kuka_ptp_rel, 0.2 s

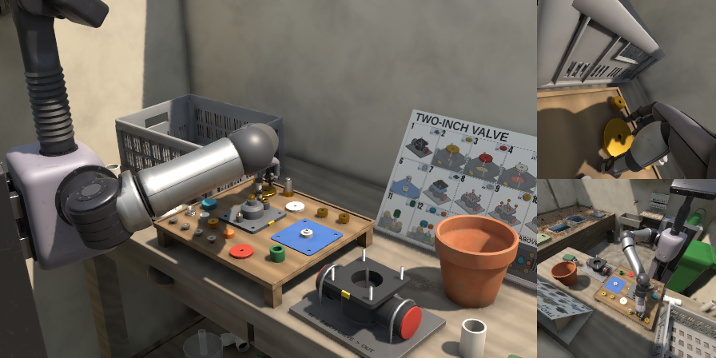R joints 105 13 65 84 81 41 -136, 555 114 68, 0 0 -100, 80 59 1, 45, tips 12 0 105, 13 78 105, 5 36 63, -8 34 55. Torso joints 777. Base. Camera -179 -1133 768, 47 78 -42, 85 -53 -4

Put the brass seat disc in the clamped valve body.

PTP_REL {A1 0.01, A2 -0.03, A3 0.01, A4 -0.04, A5 0.05, A6 0.02, A7 -0.04}
GRIP(29.2)
SET_thumb({thumb_x 0.5, thumb_y 4.7, thumb_z -0.7})
SET_index({index_x -0.2, index_y -8.6, index_z -0.2})
